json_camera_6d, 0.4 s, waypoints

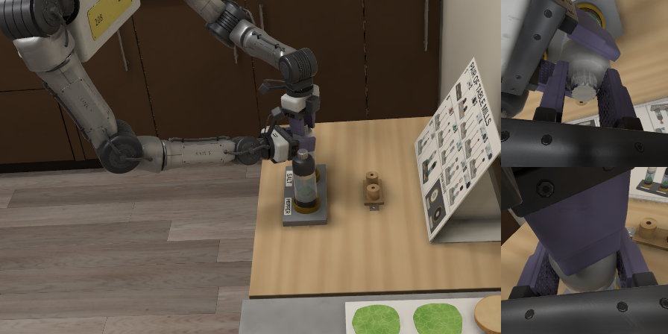R 138 -73 2087, 90 -19 40, 44 47 -76, 55. L 133 -104 2065, 11 82 57, 63 -50 59, 33. Base. Camera 2127, -11 -81 -57
{"right": {"position": [0.138, -0.073, 2.087], "rotation": [0.046, -0.862, -0.504, 0.443, 0.470, -0.764], "gripper": 0.055}, "left": {"position": [0.133, -0.104, 2.065], "rotation": [-0.766, -0.296, 0.570, 0.634, -0.496, 0.594], "gripper": 0.033}, "base": [0.000, 0.000, 0.000]}

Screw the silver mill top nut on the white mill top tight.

{"right": {"position": [0.138, -0.073, 2.086], "rotation": [0.042, -0.861, -0.508, 0.435, 0.473, -0.766], "gripper": 0.045}, "left": {"position": [0.134, -0.104, 2.065], "rotation": [-0.764, -0.298, 0.573, 0.637, -0.495, 0.592], "gripper": 0.000}, "base": [0.000, 0.000, 0.000]}
